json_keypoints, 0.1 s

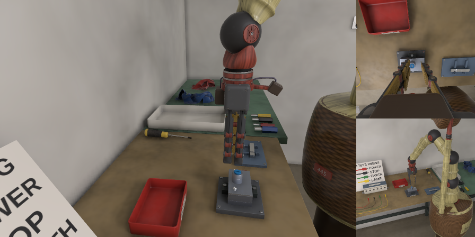R 507 4 127, 0 -2 -100, -46 -89 1, 34. Camera 753 448 412, -22 -91 -36, -97 25 -4
{"arm": {"points": [507.2, 6.1, 246.8, 519.4, 28.2, 126.5, 494.6, -19.7, 127.2]}}

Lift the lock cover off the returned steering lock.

{"arm": {"points": [502.3, 23.5, 234.3, 514.2, 47.1, 114.2, 489.4, -0.8, 114.4]}}
